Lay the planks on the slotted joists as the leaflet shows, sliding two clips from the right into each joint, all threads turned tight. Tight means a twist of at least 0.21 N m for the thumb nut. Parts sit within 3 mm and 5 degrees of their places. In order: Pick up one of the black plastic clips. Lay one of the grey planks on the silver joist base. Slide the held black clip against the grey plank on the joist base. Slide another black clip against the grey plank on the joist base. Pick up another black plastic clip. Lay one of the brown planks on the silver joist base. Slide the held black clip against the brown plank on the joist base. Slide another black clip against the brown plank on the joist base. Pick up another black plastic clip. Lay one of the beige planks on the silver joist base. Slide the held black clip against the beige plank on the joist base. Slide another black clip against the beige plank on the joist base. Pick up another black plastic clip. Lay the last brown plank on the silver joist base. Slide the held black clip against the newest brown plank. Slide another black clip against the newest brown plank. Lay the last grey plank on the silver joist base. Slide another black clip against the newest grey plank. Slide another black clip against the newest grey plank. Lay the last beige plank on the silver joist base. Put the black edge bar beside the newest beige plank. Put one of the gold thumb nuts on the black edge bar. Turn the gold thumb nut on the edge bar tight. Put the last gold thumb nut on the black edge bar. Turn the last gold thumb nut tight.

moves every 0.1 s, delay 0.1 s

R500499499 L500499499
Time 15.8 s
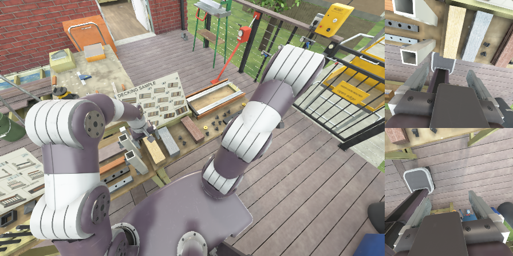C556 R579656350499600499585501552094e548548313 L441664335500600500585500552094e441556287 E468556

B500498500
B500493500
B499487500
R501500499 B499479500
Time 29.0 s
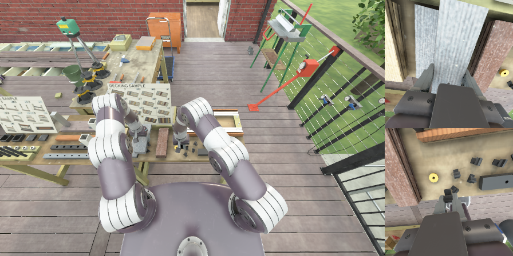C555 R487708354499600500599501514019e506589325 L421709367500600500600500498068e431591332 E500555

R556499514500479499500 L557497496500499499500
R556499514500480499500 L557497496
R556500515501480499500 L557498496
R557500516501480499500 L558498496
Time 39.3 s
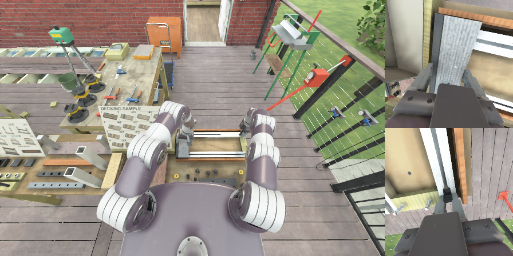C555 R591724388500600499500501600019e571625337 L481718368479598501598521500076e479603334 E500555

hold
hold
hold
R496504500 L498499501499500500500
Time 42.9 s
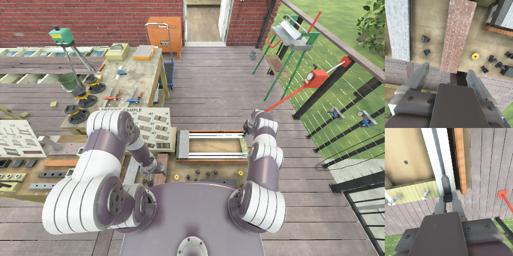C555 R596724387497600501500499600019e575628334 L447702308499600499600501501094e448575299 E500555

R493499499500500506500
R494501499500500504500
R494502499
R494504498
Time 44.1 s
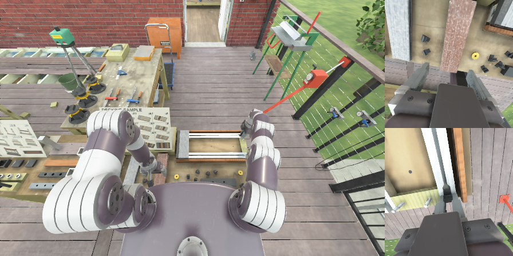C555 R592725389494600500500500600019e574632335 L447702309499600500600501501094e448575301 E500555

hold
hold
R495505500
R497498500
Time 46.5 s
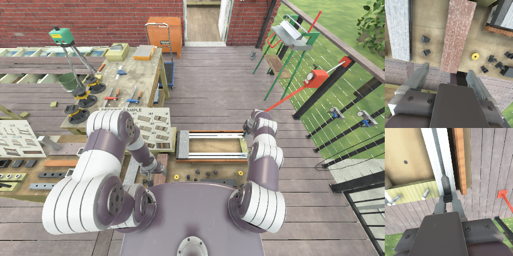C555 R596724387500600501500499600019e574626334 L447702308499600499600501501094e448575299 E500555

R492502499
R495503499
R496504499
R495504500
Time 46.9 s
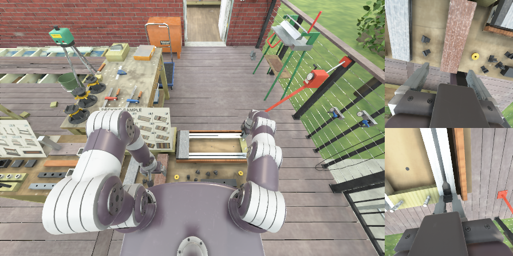C555 R594725387500600500500500600019e573627335 L447702308499600499600501501094e448575299 E500555

R493505501
R493506501
R493508501
R494510501
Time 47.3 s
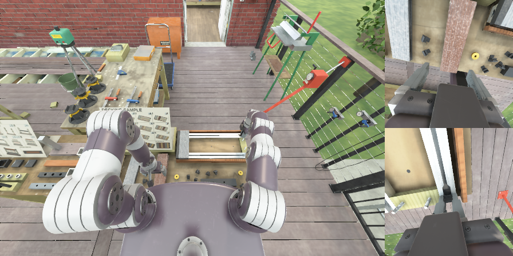C555 R592726388501600500500500600019e572628336 L447702309499600500600501501094e448575300 E500555

R494512500
hold
hold
hold
R497506500
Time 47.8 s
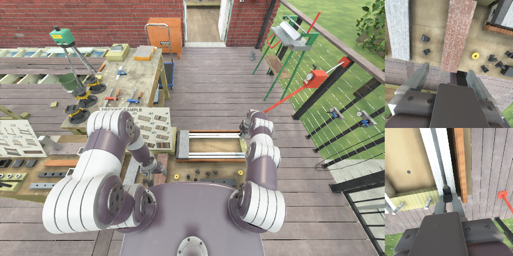C555 R592725389501600500500500600019e572628336 L447702309499600500600501501094e448575301 E500555

R499499500
R505497500
R511496500
R515495499
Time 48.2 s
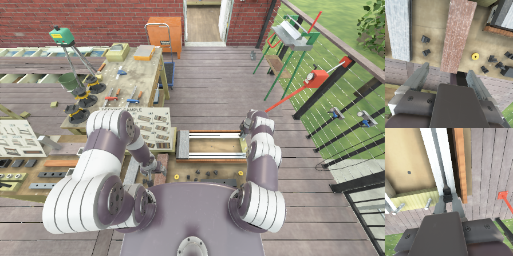C555 R593725387500600499500501600019e573627334 L447702308499600499600501501094e448575299 E500555

R516496499
R510497499
hold
hold
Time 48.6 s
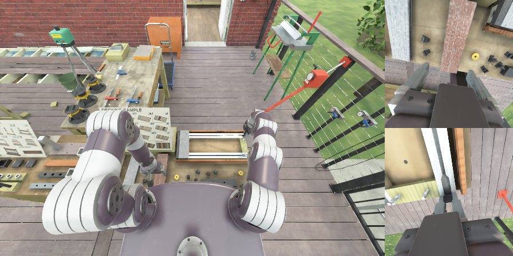C555 R598724387500600500500500600019e575628334 L447701308499600499600501501094e447575299 E500555

hold
R499499498
hold
hold
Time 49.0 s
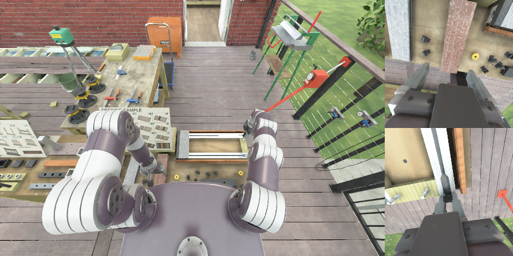C555 R598724387500600500500500600019e575628334 L447702308499600499600501501094e448575299 E500555

hold
R497499499500500502500
R493499499500500505500
R492500499501500506500
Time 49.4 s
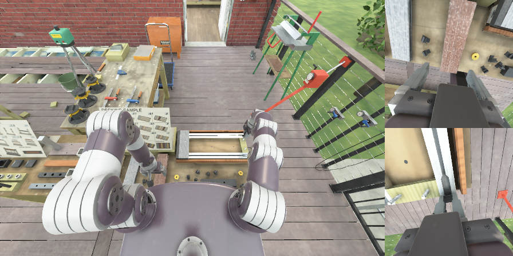C555 R597724387497600500500500600019e576628333 L447702308499600499600501501094e448575299 E500555

R492500498500500506500
R493501498500500504500
R494502499
R495504499
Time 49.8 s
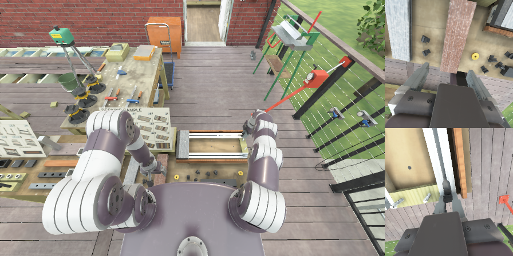C555 R594725387491600501500499600019e576630333 L447702308499600499600501501094e448575299 E500555

R495504499
R494505499
R492506500
R492507500
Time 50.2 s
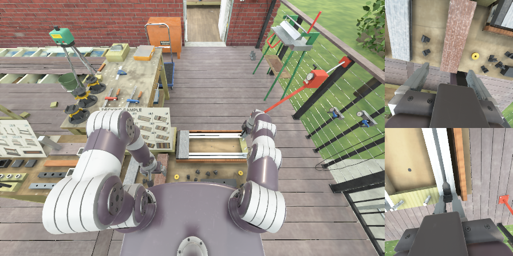C555 R593725388493600500500500600019e575631334 L447702308499600499600501501094e448575300 E500555

R492509501
R492511500
R492513499
R492514499
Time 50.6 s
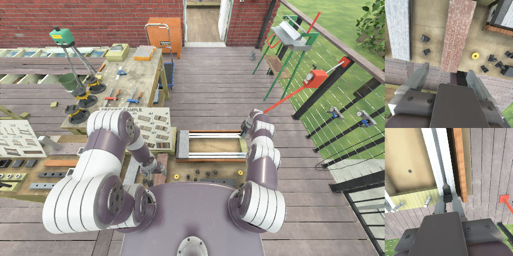C555 R592725389494600500500500600019e574632335 L447702309499600500600501501094e448575301 E500555

hold
hold
R494511499501501501500
R495507499501501499500
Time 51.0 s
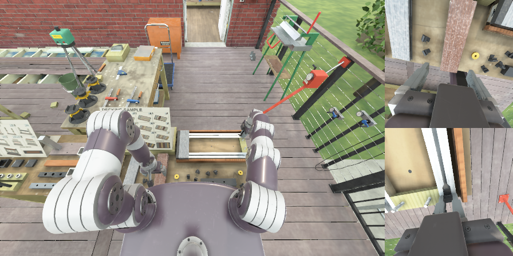C555 R592725389495600500500500600019e574631335 L447702309499600500600501501094e448575301 E500555

R496504499500500497500
R497501499500500496513
R499500499
hold
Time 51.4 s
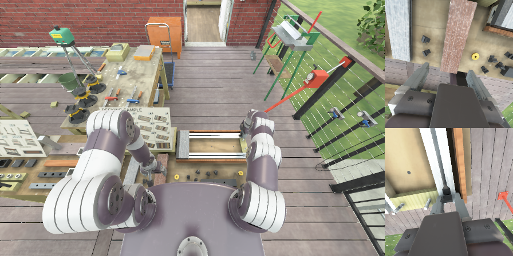C555 R592725387500600500500500600032e572626335 L447702308499600499600501501094e448575299 E500555

hold
hold
R501497498
R502494498
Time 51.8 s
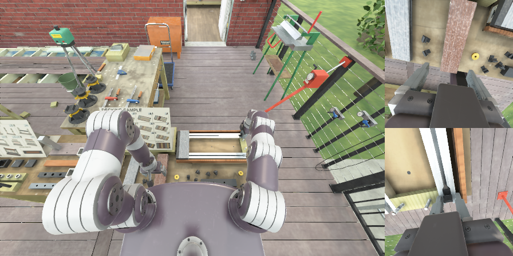C555 R592725387500600500500500600032e573626335 L447702308499600499600501501094e448575299 E500555

hold
R500497499
R499498499500500499500
hold
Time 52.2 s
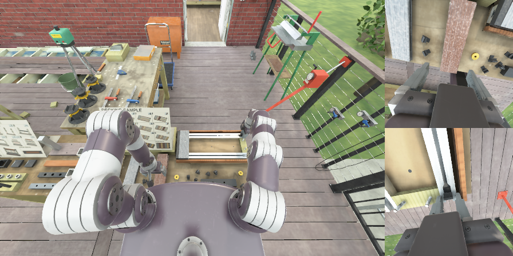C555 R592724387500600500500500600032e573624335 L447702308499600499600501501094e448575299 E500555

hold
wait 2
R499500500500500500468
hold
R499499499
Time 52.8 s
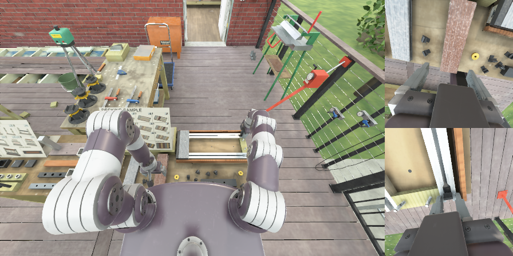C555 R592724387500600500500500600019e572625335 L447702308499600499600501501094e448575299 E500555

hold
hold
R499500499
R499501499
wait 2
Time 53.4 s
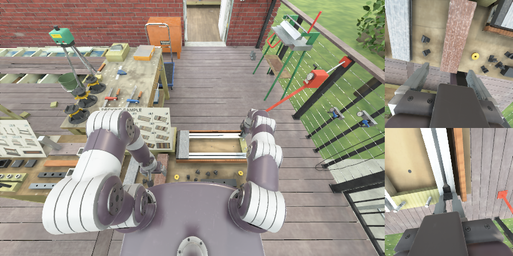C555 R592724387501600500500500600019e572625335 L447702308499600499600501501094e448575299 E500555

hold
R490501499
R480500499
R468499499
R461499499
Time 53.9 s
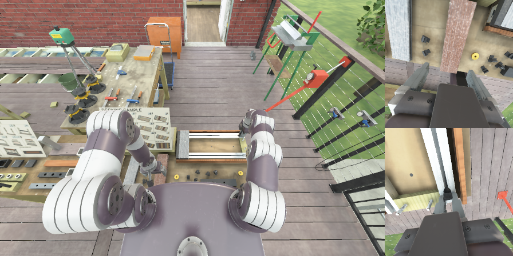C555 R587724387501600500500500600019e568622337 L447702308499600499600501501094e447575299 E500555

R456498500
R454498500500500501500
R453498500
R452498500
